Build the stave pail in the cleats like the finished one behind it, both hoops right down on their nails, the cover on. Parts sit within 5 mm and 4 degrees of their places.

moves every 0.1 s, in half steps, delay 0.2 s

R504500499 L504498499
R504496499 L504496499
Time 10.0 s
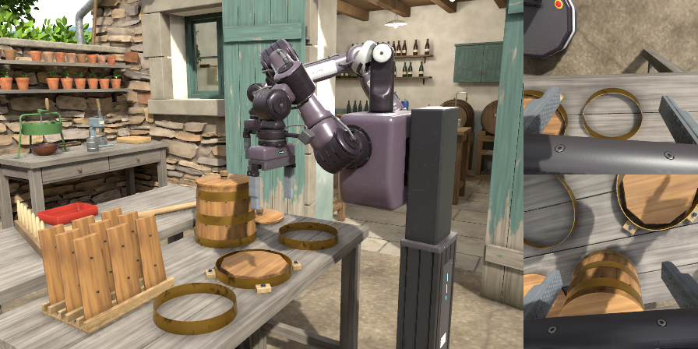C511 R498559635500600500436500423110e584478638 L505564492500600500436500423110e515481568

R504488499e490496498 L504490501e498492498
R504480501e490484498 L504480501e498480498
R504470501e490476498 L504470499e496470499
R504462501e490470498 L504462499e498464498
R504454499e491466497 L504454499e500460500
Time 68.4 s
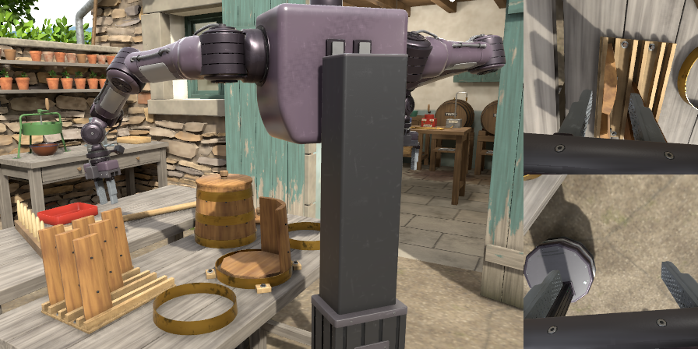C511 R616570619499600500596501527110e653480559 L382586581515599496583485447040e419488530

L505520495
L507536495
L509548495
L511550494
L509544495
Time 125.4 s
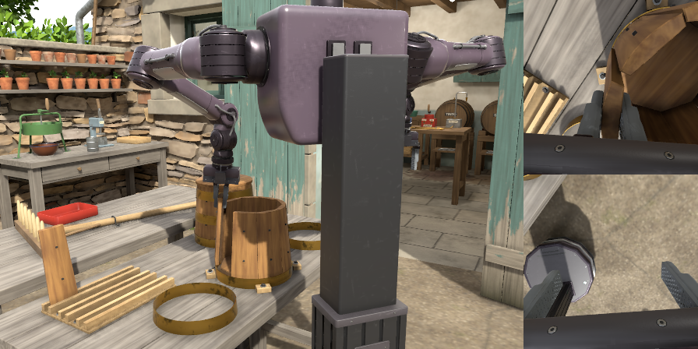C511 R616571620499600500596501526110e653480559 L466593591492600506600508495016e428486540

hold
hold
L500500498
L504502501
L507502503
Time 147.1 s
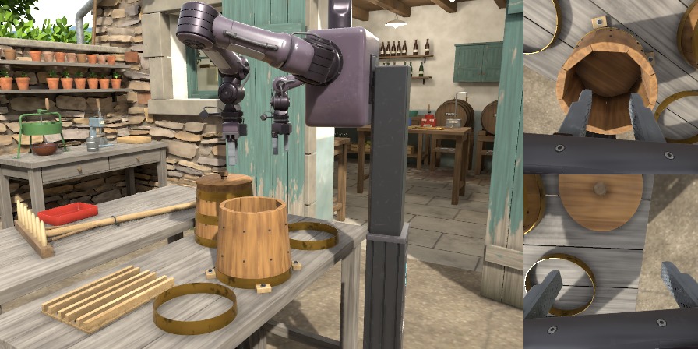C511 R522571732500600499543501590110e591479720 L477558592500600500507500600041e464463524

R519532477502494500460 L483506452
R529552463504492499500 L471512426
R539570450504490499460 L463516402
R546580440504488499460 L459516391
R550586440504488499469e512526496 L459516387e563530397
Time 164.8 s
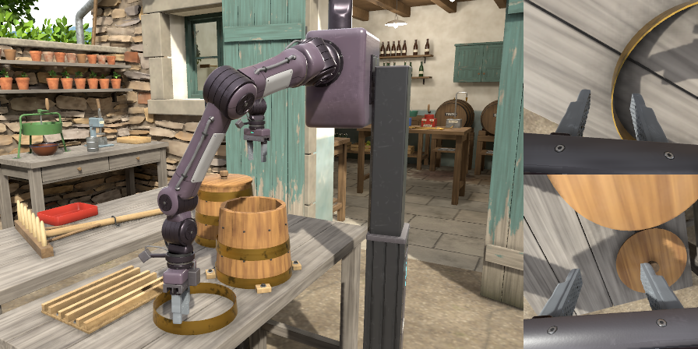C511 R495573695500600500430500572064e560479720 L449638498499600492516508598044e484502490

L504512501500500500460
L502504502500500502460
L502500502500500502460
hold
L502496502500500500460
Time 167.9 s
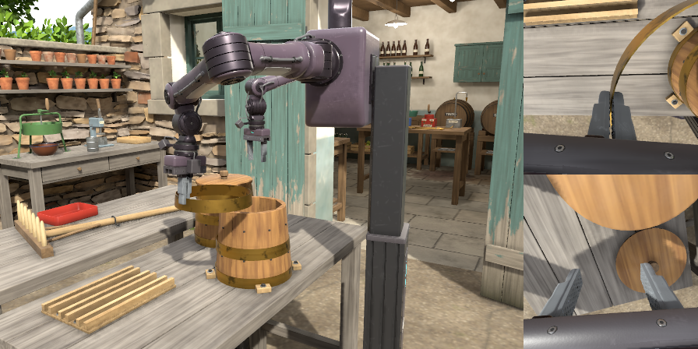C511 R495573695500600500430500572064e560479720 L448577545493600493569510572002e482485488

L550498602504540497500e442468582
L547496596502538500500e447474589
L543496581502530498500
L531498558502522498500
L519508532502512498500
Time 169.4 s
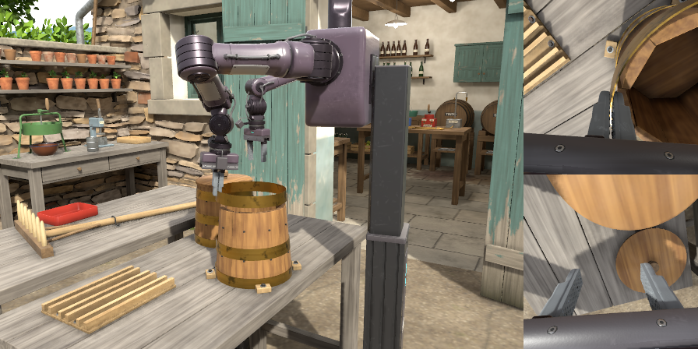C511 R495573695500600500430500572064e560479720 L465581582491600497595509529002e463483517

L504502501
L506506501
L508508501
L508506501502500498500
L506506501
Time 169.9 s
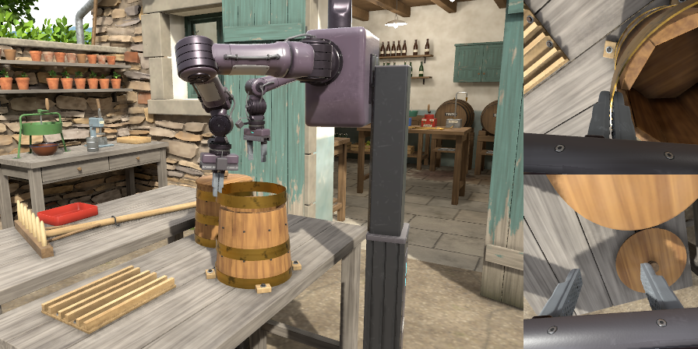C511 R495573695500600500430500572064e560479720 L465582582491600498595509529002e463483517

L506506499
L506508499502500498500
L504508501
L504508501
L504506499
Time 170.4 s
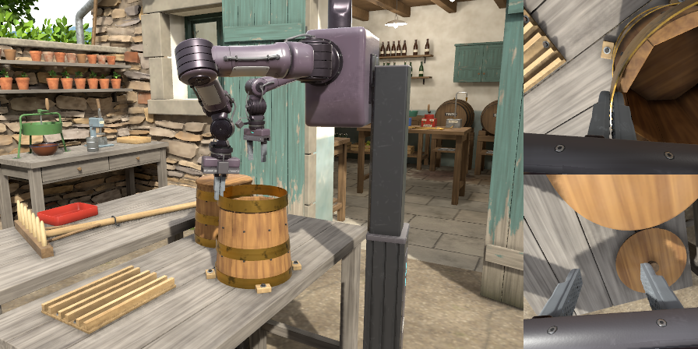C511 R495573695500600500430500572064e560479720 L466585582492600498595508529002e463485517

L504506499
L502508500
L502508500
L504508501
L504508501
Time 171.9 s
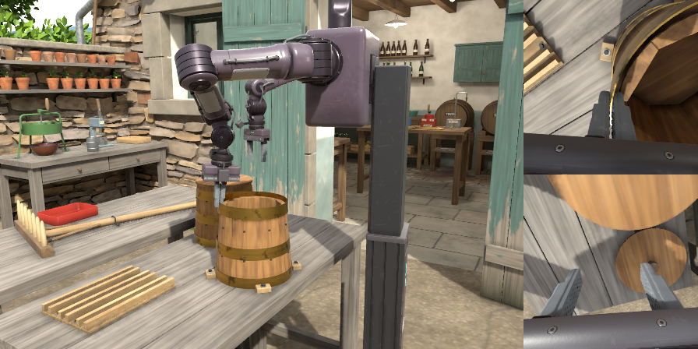C511 R495573695500600500430500572064e560479720 L466590582491600498595509529008e463488518

R502500500 L502498500
R503504504500504500500 L496490499
R504514514500508500500 L489480496
R503534532500516500500 L487476494
R504554552500526500500 L489478494500500500540
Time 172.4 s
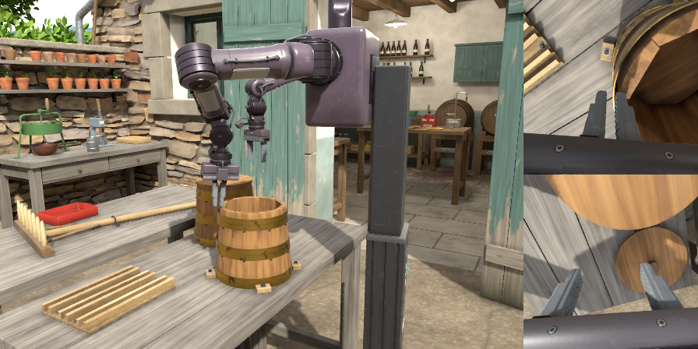C511 R495574696500600500432500573064e560479720 L465589582492600498595508529009e463487518

R504572568500536500500 L491484491500498500540
R504584578500542502500 L493492483500496500540
R504588582500542502500 L488494459500492498540
R504588582500542502500 L480490434500488498540e528486443
R504586578500544502500 L472486411502486498540
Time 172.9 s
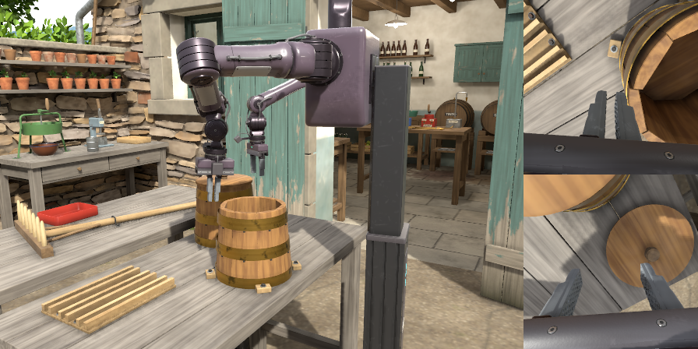C511 R496593713500600500457500590064e560486720 L462585578492600498595508531015e465485513

R503582576500542500500 L468484398502484498528
R502572566500536500500 L467484392500482498500
R502560554502530502500 L467484392499480496500
R502550538502520502500 L466482394502480498500
R501542520500510502500 L468482396502482498500
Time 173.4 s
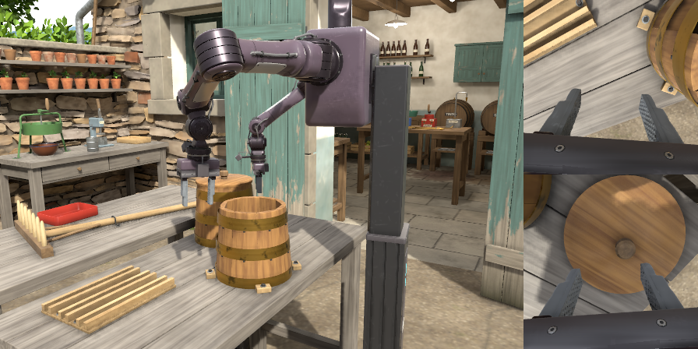C511 R496617735501600500497500600064e551500715 L451580549496600498588505548064e482483488

R501542508 L468484394500482498500
R502546502 L466484394500482498500
R502534500 L466482396502482498500
R502518500 L467484400502482498500
L472484409500484498500
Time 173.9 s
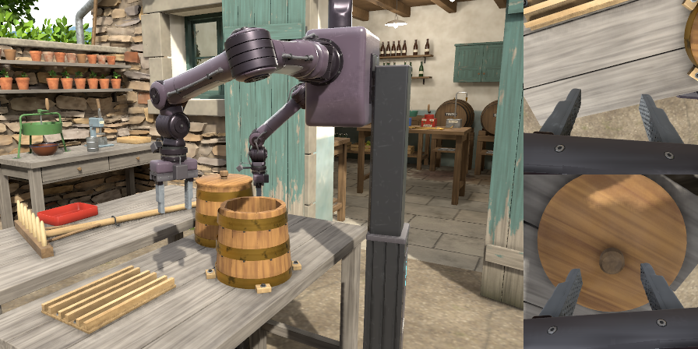C511 R496628738500600500501500600064e546508711 L442576522498600499579502561064e496484478

R502502500 L478486424500486498500
L487490451500490500500
L495496479
L499496494498498500500
hold
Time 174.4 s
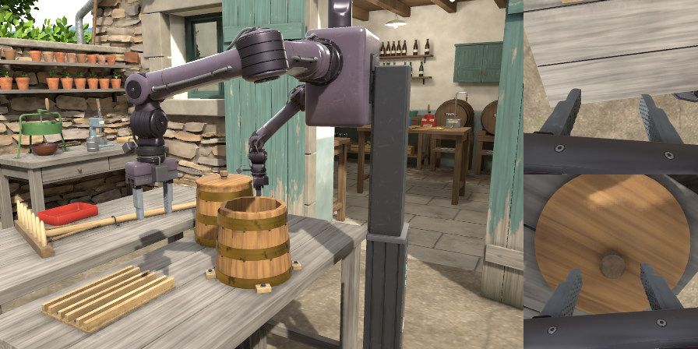C511 R496630738500600500501500600064e545510709 L436573502500600501571500571064e501484475

L502498502
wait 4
R502500500
hold
hold
hold
R502506500
R504514499
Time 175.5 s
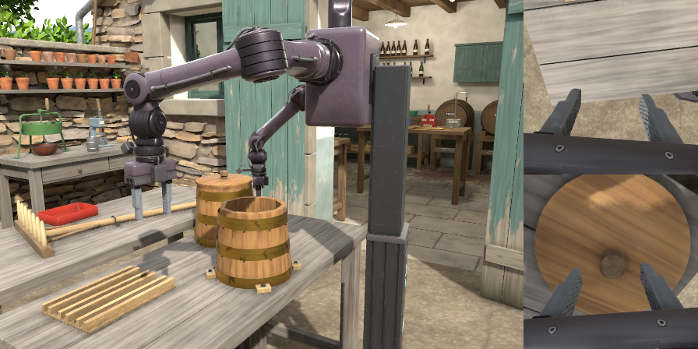C511 R496630738500600500501500600064e545510709 L435573502500600500570500571064e501484475

R506526501
R507538503
R506540501
R504532501
R504520501
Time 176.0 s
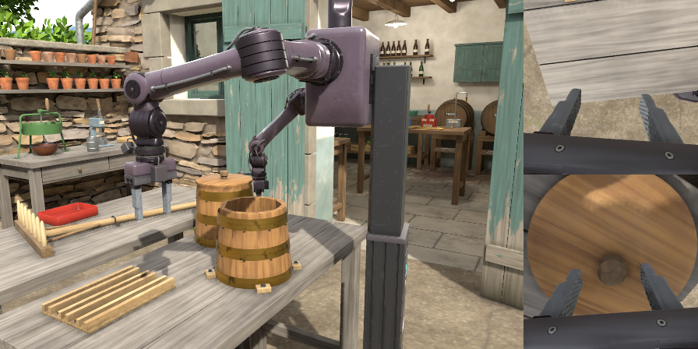C511 R497636738500600500501500600064e542515705 L435573502500600500570500571064e501484475

R504510499500500500460
R504502501502502500460
R504500499500500500460
R502498500500500500500
R504498499500500500460
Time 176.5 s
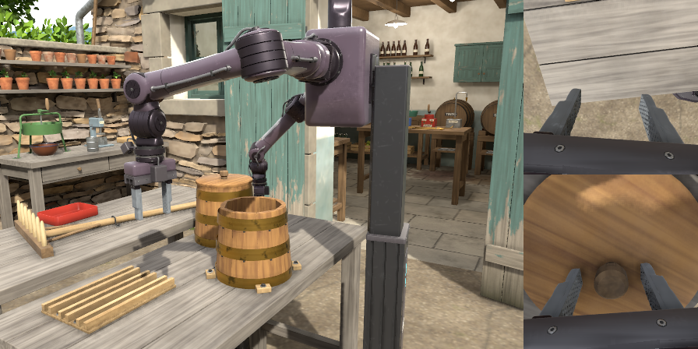C511 R497641738500600500502500600064e539521700 L435573502500600500570500571064e501484475

R504498499500500500460
R504498499500500500466
hold
R504496499
R504486499
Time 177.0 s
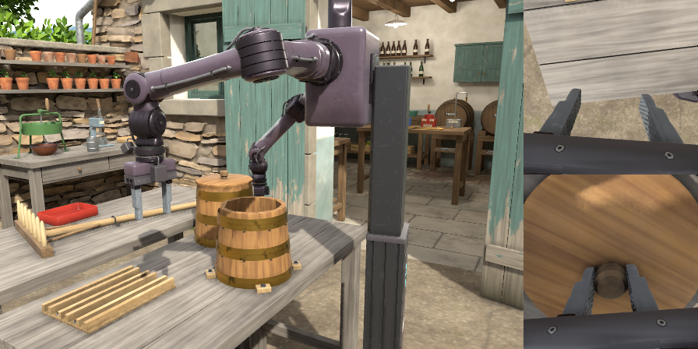C511 R497641738500600500501500600033e539521700 L435573502500600500570500571064e501484475

R502468500
R504444501
R508426497
R518428485
R528438471
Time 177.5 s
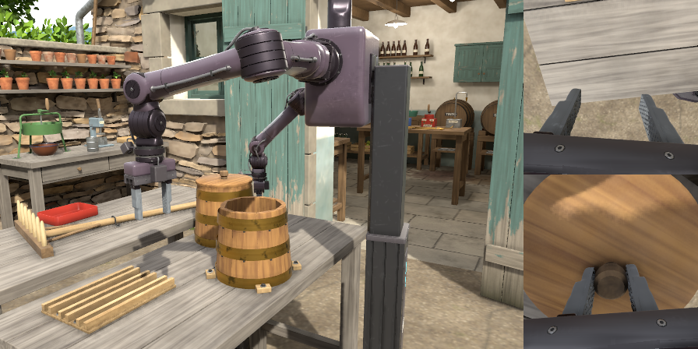C511 R497633738501600501501499600033e543514706 L435573502500600500570500571064e501484475

R542434457
R552424446
R558420441
R559418438498500500500
R557416439
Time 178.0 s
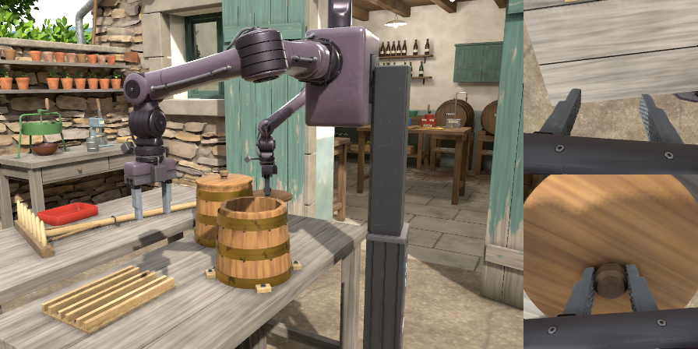C511 R507613728500600501501499600033e563498719 L435573502500600500570500571064e501484475

R558418441
R558418441
R557418439
R555422437
R549428434
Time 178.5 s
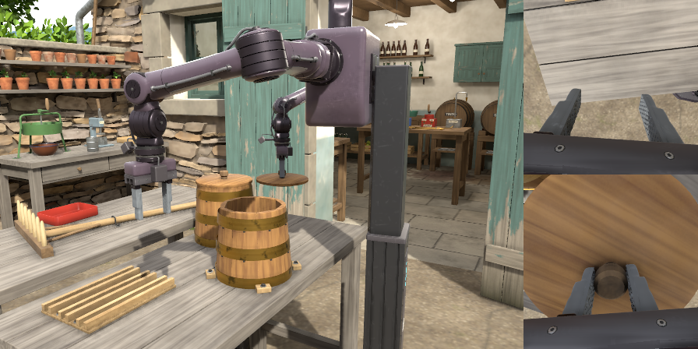C511 R524588709500600501502499600033e590487721 L435573502500600500570500571064e501484475

R527446425
R503464413
R479482402
R466494394e395502518
R463498390e372496507
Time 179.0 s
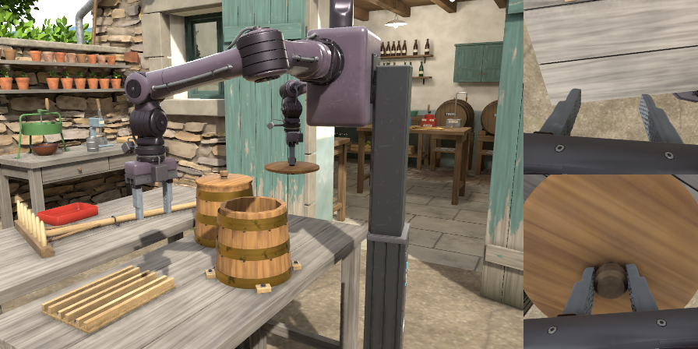C511 R530576690500600501502499600033e594485720 L436573502500600500570500571064e501484475

R461496391e358490495
R465498390e347478477
R465498392e346468457
R464498394e356470441
R464498394e367486425
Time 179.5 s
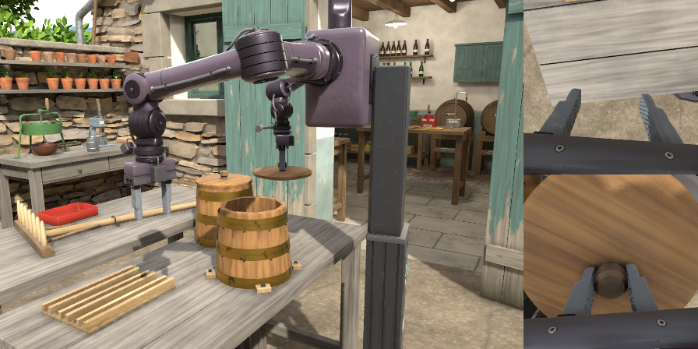C511 R518576660500600501501499600033e558483720 L435573502500600500570500571064e501485475

R463496392e380480415
R463496392e395488407
R463496392e411500404
R465496392e424506402
R464496394e435486391
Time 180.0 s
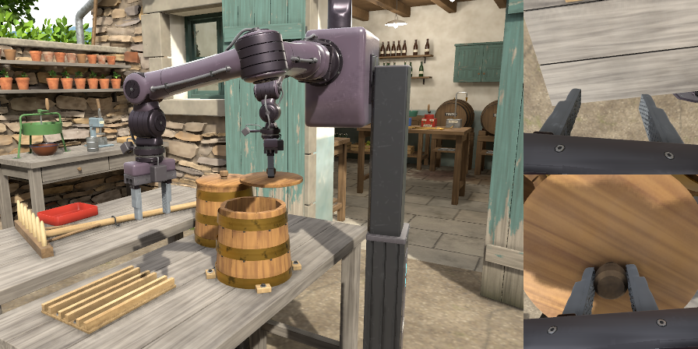C511 R507576630500600500502500600033e523478699 L435573502500600500570500571064e501485475

R464498394e446484387
R464496396
R467496402
R474498425
R484500450
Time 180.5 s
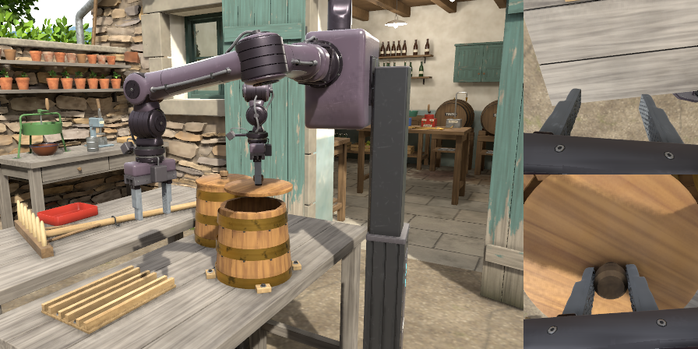C511 R495576597501600500502500600033e504478664 L435573502500600500570500571064e501486475

R492510475
R499520494
R502520502
R504512501
hold
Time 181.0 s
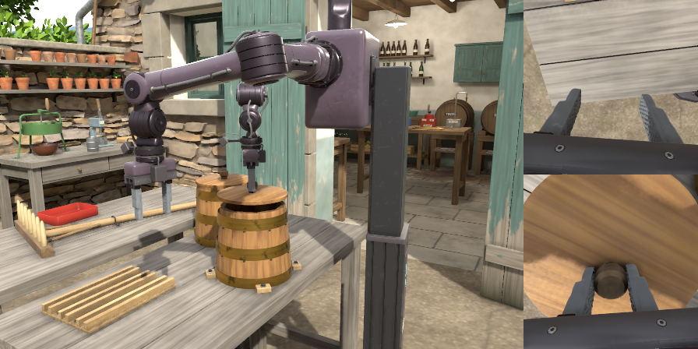C511 R492579590500600500501500600033e502480657 L435573502500600500570500571064e501486475

R502498502
hold
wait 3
R502498502
R502502502
R504506501
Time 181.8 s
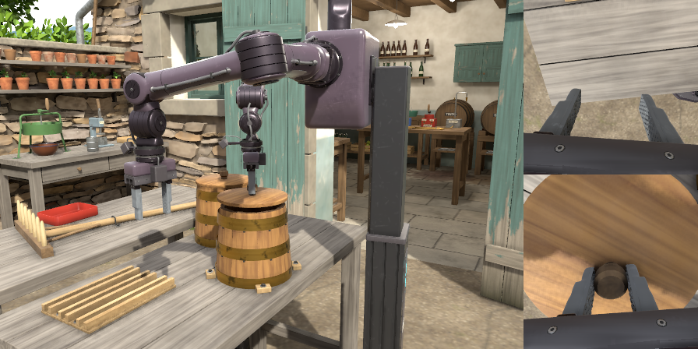C511 R492581590500600500501500600033e502482657 L435573502500600500570500571064e501486475

R504508501
R502506502
R502506502
R504506501
R504506501
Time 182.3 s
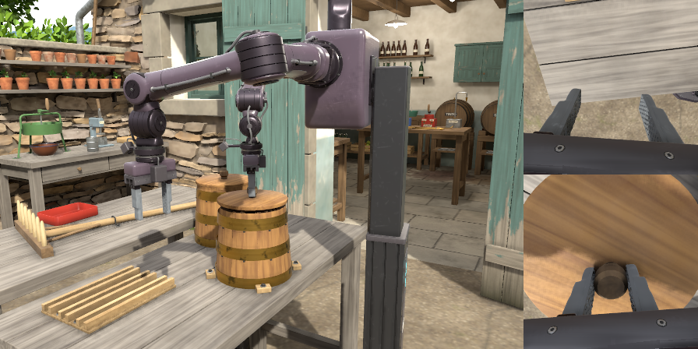C511 R492583590500600500501500600033e502483656 L435573502500600500570500571064e501486475

R504506501
R502508502
R502508502
hold
hold
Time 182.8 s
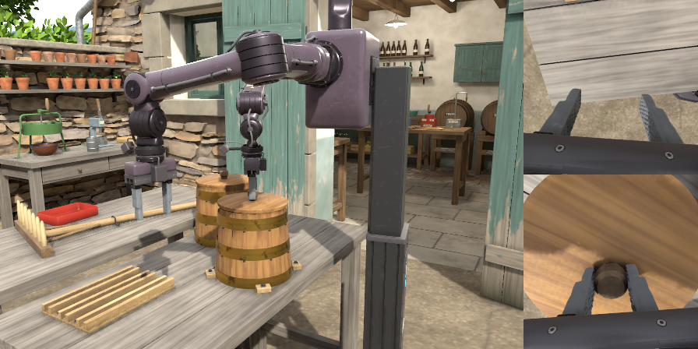C511 R492586590500600500501500600033e502484656 L435573502500600500570500571064e501486475

R502496502
hold
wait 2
R502500502500500500531
hold
hold
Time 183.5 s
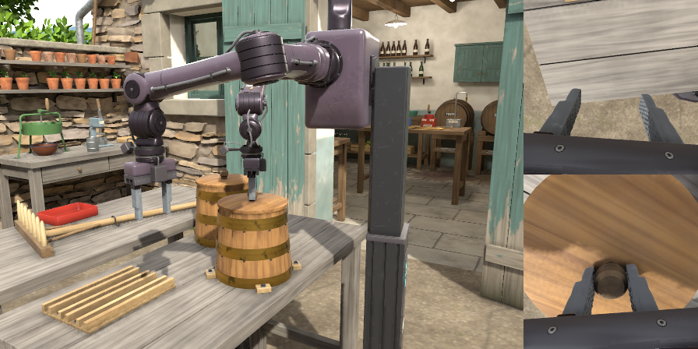C511 R492586590500600500501500600033e502484656 L435573502500600500570500571064e501486475

hold
hold
hold
R504498501
hold
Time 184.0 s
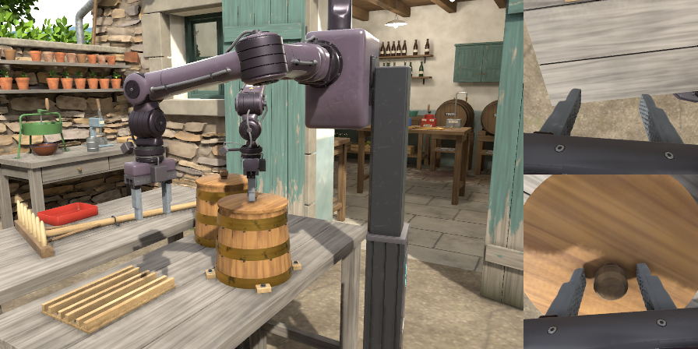C511 R492586590500600500501500600063e502485656 L435573502500600500570500571064e501486475

R502494502
R502488502
R502472502
R502446502
R503430506
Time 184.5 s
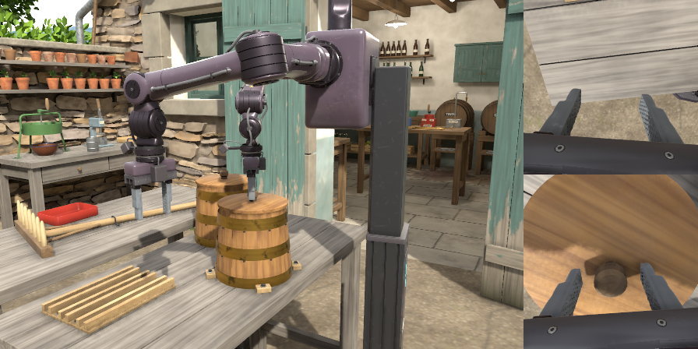C511 R492584590500600500501500600064e502484656 L435573502500600500570500571064e501486475

R504438516e506448515
R507454531e511442519
R510470553
R511480573
R511482583
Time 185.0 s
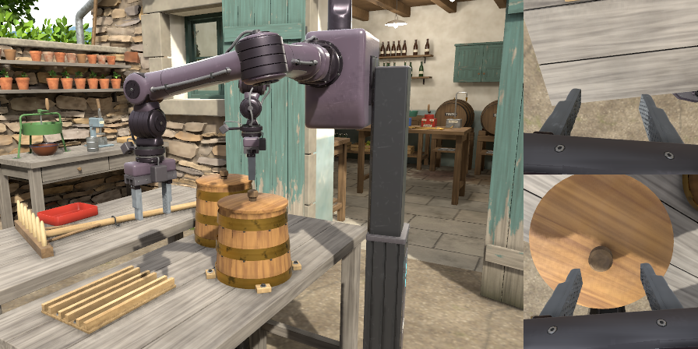C511 R492569595500600500501500600064e504472661 L435574502500600500570500571064e501485475

R510484581
R511484571
R508486555
R507492531
R504496514
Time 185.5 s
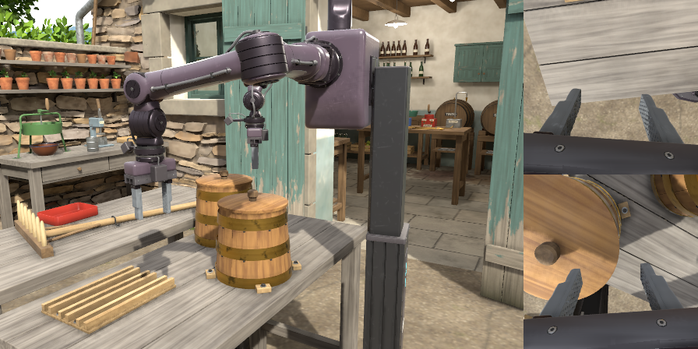C511 R494564616500600500501500600064e512467680 L435573502500600500570500571064e501486475

R503498506
hold
hold
hold
hold
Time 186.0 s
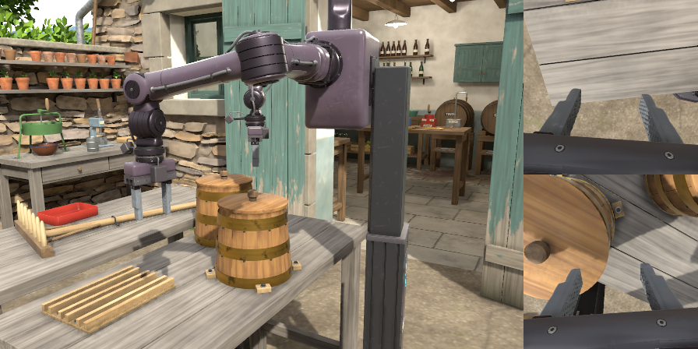C511 R495564619501600500501500600064e514466684 L435573502500600500570500571064e501486475

hold
hold
hold
hold
hold
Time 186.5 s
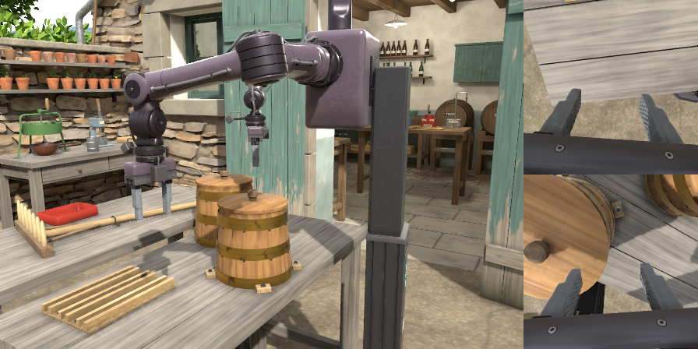C511 R495564619500600500501500600064e514466684 L435573502500600500570500571064e501486475

hold
hold
hold
hold
hold
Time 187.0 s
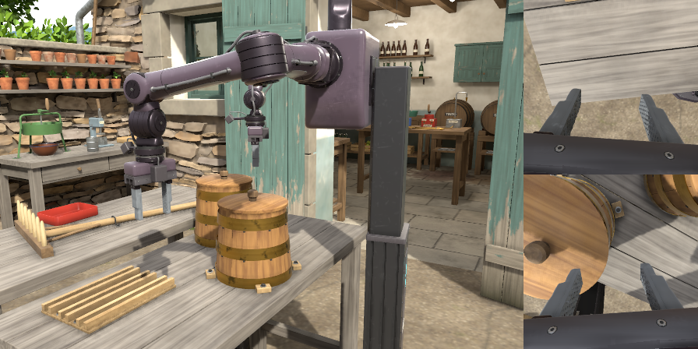C511 R495564619501600500501500600064e514466684 L435573502500600500570500571064e501486475

done
